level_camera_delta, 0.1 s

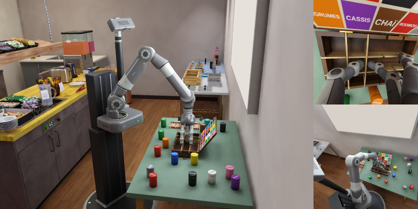R 185 808 1619, -3 98 -18, -19 -18 -97, 9, tips 0 -17 175, 30 97 175, 0 15 178, -30 99 175. Base. Camera 864, -1 33 95, 100 3 0

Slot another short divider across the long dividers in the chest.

R499475510500494500508t500496500i500519489m500504500r500521486
